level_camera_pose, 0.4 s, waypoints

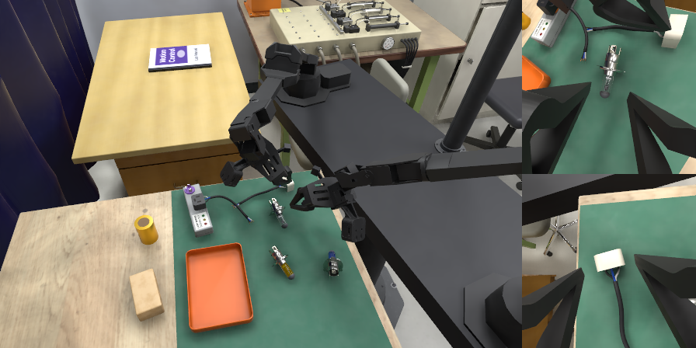R 54 659 650, 47 86 21, 41 0 -91, 52. L 89 642 533, -60 76 24, 75 44 49, 38. Camera 716, 0 71 70, 100 0 0
R513665413547586521541500409052 L522660383440576524575544549038

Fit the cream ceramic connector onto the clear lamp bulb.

R514674413548585521541499409052
